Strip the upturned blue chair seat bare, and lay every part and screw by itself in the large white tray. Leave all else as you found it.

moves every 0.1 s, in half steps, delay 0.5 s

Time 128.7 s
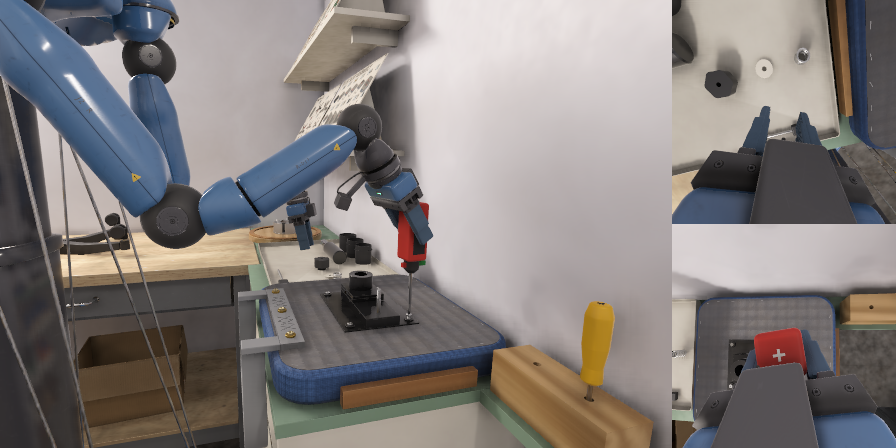C510 R537537427549584524543500410046e440523391 L478567524520598497484500401039e399537490

R416514485
R424520497 L500500500
R450528504
R479532502
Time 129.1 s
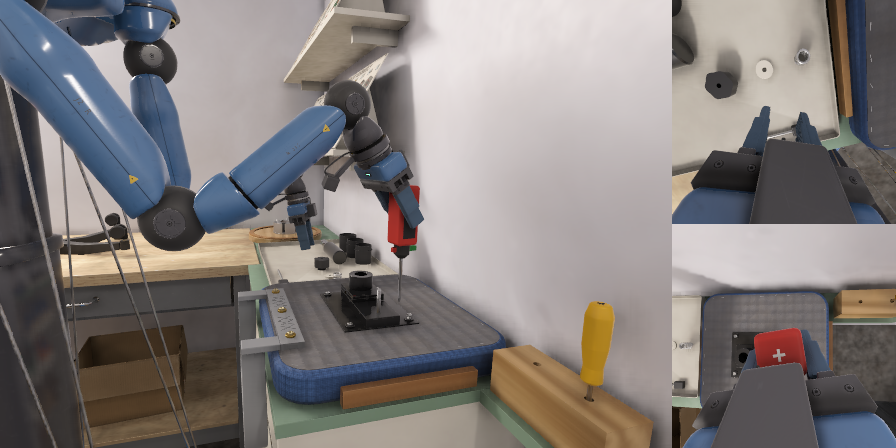C510 R532529423549584523543500410046e437525390 L478567524520598497484500401039e399536490

R495520498
R499506498
hold
R498498501
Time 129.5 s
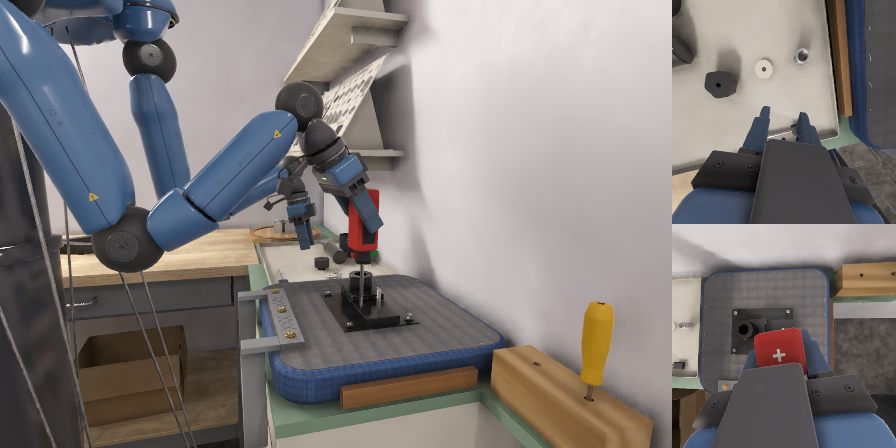C510 R511532418549584524543500410046e422532386 L478567523520598497484500401039e399536490

R498498501
R496506502
R496514500
R497520499
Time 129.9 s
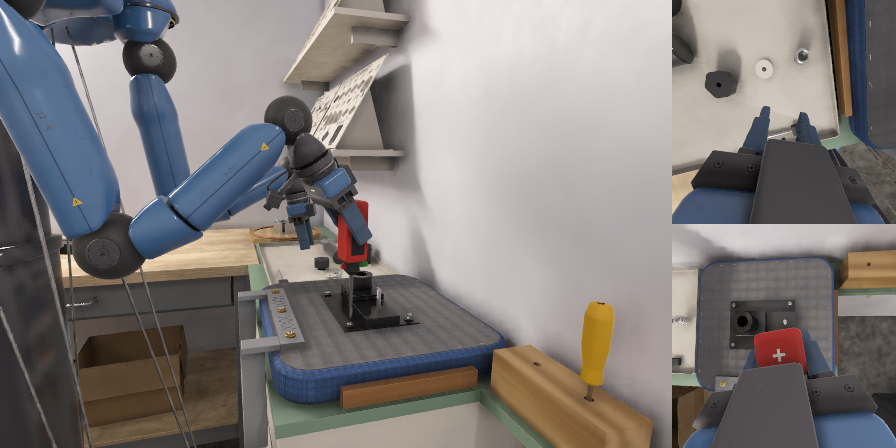C510 R509536418549584524543500410046e418533385 L477567524521598497484500401039e399536490

R499520498
R497518499
hold
hold
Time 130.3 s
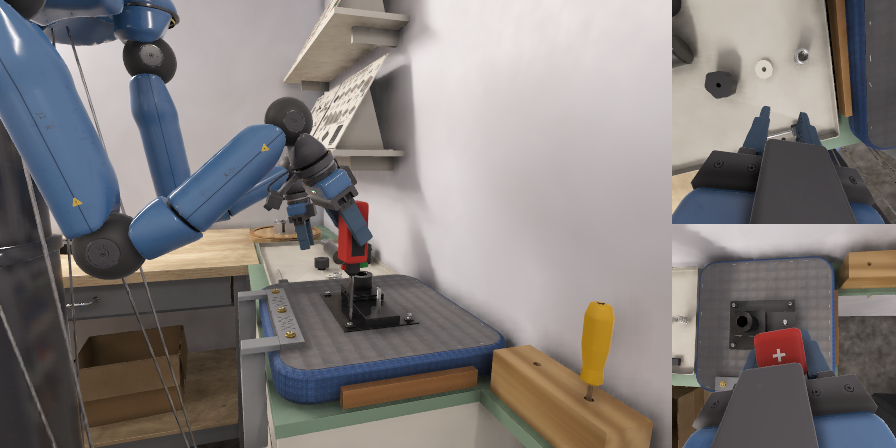C510 R509537418549584524543500410046e417533385 L477567524521598497484500401039e399536490

hold
hold
hold
hold
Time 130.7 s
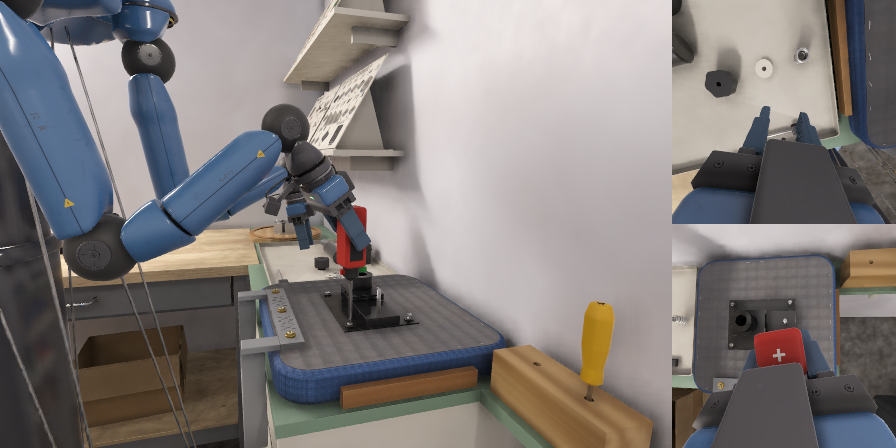C510 R508539418550583524543500410046e415534384 L477566524521598497484500401039e399536490

hold
hold
hold
hold
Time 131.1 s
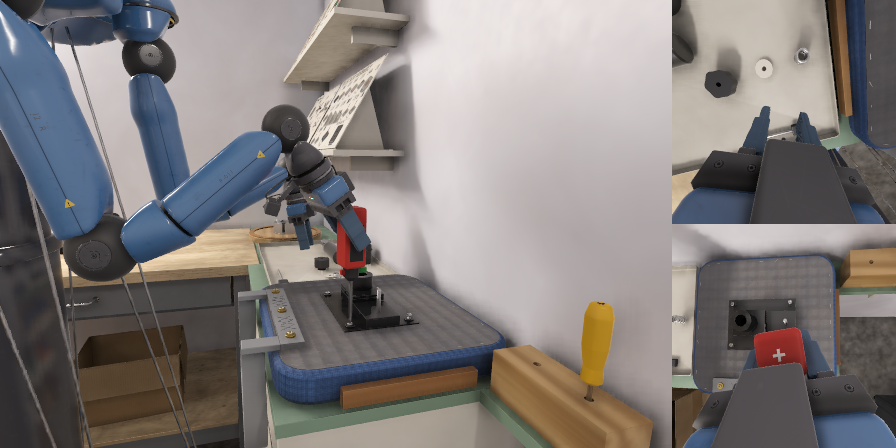C510 R508539418550583524543500410046e415534384 L477567524521598497484500401039e399536490

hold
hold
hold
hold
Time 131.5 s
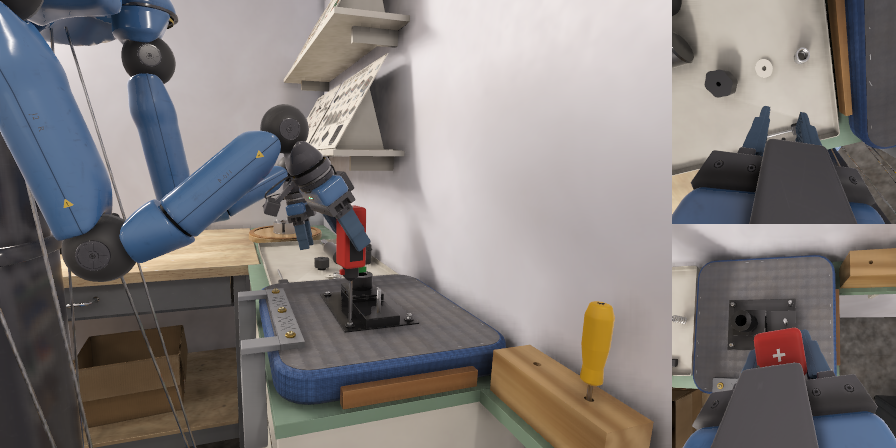C510 R508539418551583524543499410046e415534384 L477566524521598497484500401039e399536490

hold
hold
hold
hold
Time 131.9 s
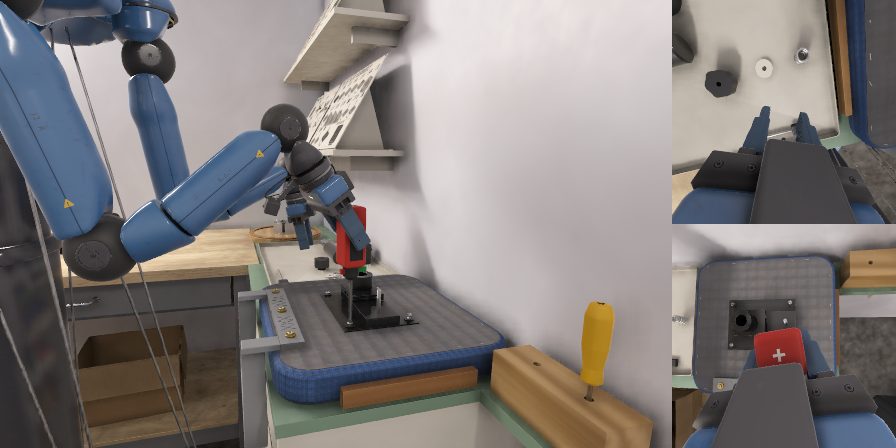C510 R508539418551583524543499410046e415534384 L477566524521598497484500401039e399536490

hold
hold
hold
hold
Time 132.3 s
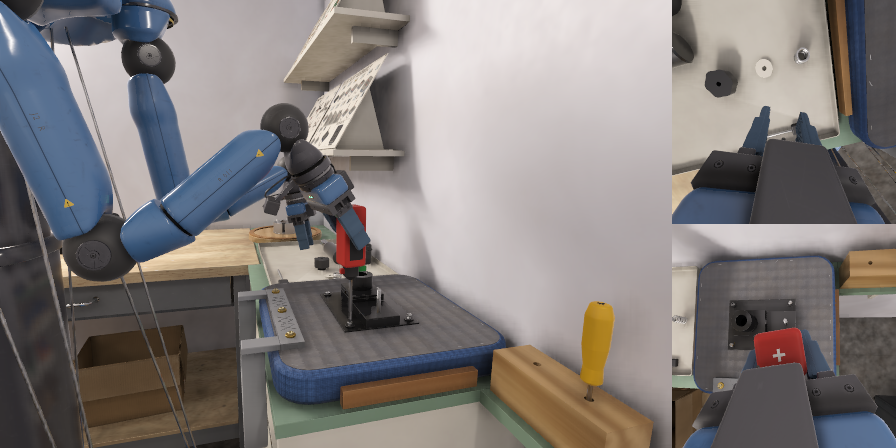C510 R508538418551583524543499410046e416534384 L477566524521598497484500401039e399536490

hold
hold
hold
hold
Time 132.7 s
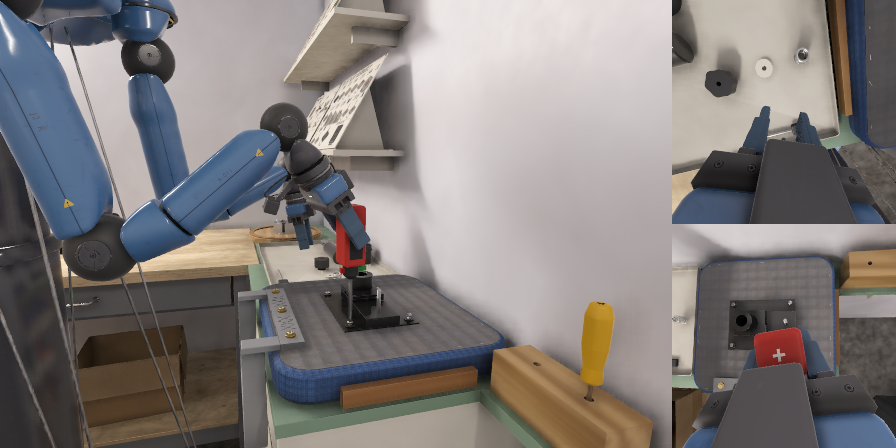C510 R508538418551583524543499410046e416534384 L477566524521598497484500401039e399536490

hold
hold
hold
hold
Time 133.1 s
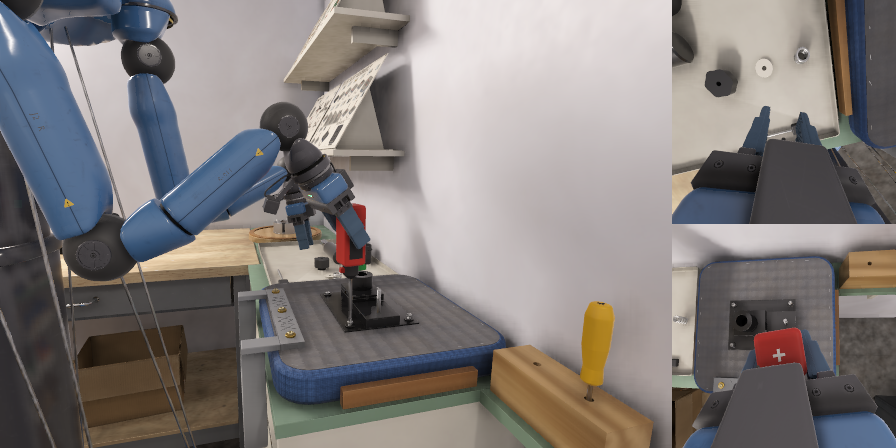C510 R508538418551583524543499410046e416534384 L477566524521598497484500401039e399536490

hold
R502522499
R502502499
R501478497
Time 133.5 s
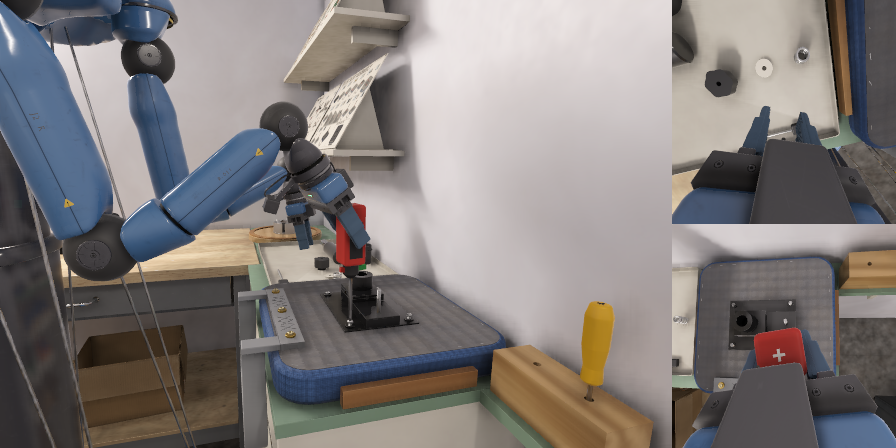C510 R508538418551583524543499410046e416534384 L477566524521598497484500401039e399536490

R487458493499496503500
R468452485500492500500
R437470470500488500500
R414488457500484500500
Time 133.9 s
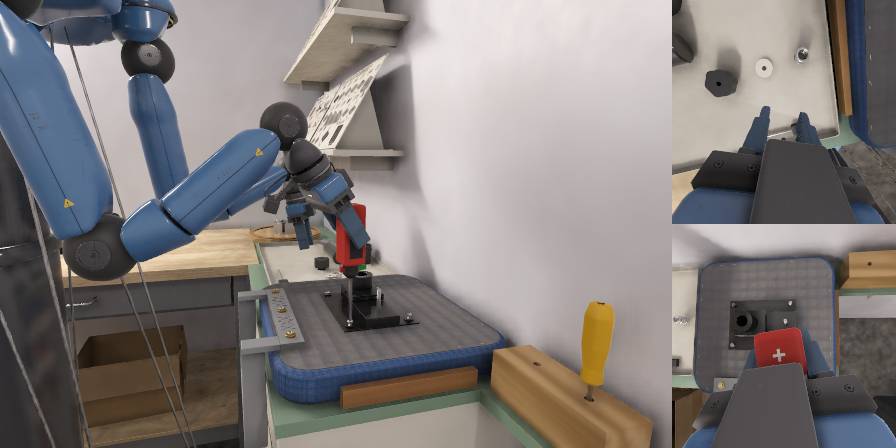C510 R508538418551583524543499410046e416534384 L477566524521598497484500401039e399536490

R407496452500482500500
R413502455500484500500
R441516470500490500500
R472530485500494500500
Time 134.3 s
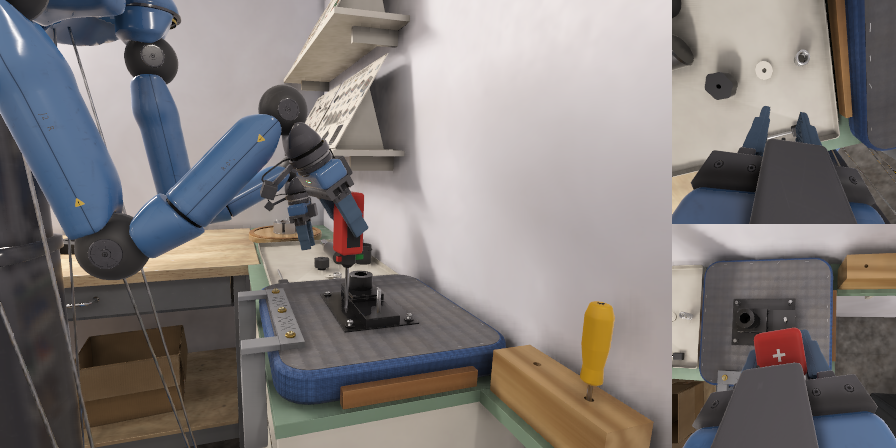C510 R506531417549584525546500411046e418533385 L478567524520598497484500401039e399536490

R489522497
hold
hold
hold
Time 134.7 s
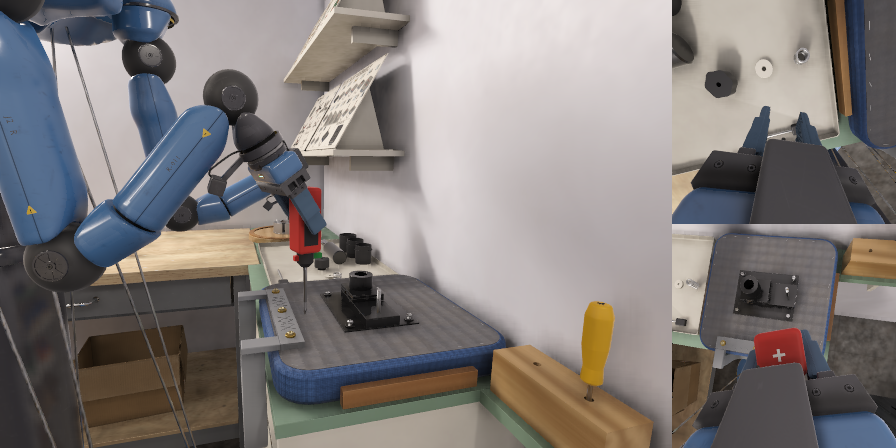C510 R486530407545584531557500418046e403536379 L477566523521598497484500401039e399536490

R499498498
hold
R499500498
hold
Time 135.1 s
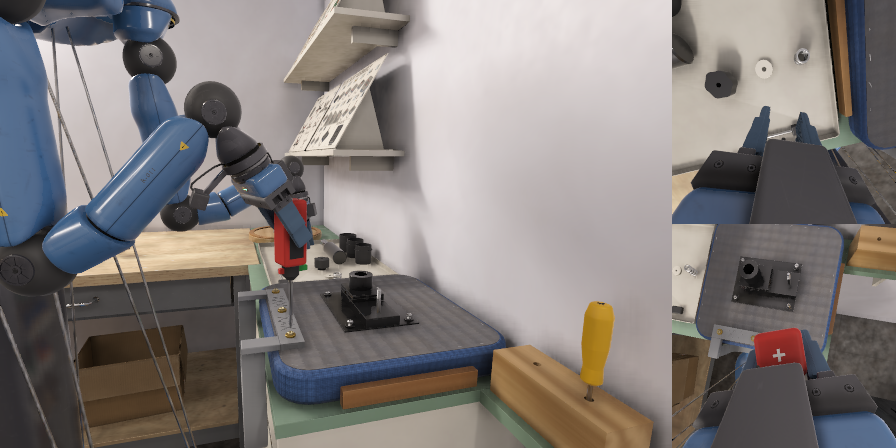C510 R483534405544584532559500419046e396537378 L478567524520598497484500401039e399536490

hold
R500498500
hold
R499498498
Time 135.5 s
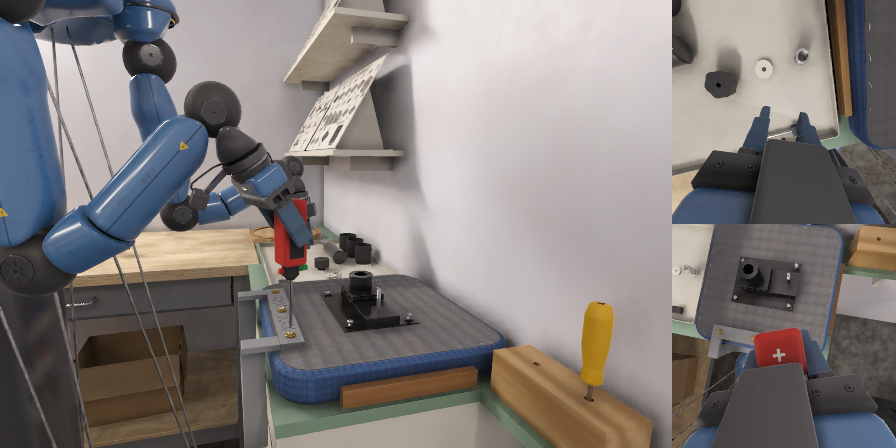C510 R483534405544584532559500419046e396537378 L477567523521598497484500401039e399536490

R497502499
R498510501
R498518501
R498520501
R497516499
R500518500
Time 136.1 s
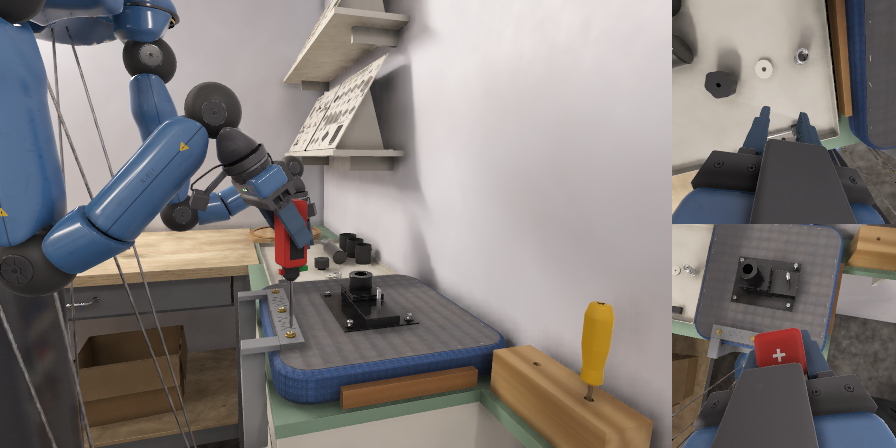C510 R483535405544584532559500419046e396537378 L477567524521598497484500401039e399536490

R502518499
hold
hold
hold
